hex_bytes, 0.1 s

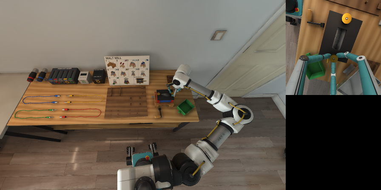R 255 828 454, 1 100 0, 21 0 98, 19, tips 0 -15 199, 15 8 200, -14 8 199. Base. Camera 978, -1 88 47, 100 1 0

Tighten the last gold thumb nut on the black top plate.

8008008007F6805ACDFA9800800800800800800800800800800800800
